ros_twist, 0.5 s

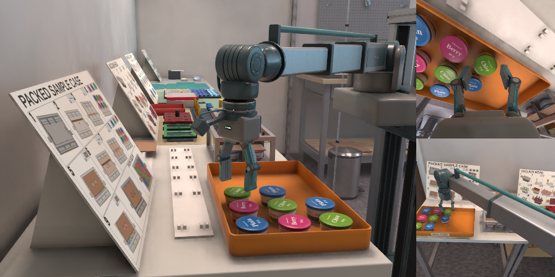R 694 682 62, 0 -1 -100, 54 -84 1, 60. Camera 832 1409 328, -11 -97 -24, -99 11 0

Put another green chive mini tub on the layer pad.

twist: {linear: {x: 0.000, y: 0.002, z: -0.025}, angular: {x: 0.01, y: 0.00, z: 0.01}}
gripper: {position: 0.060}
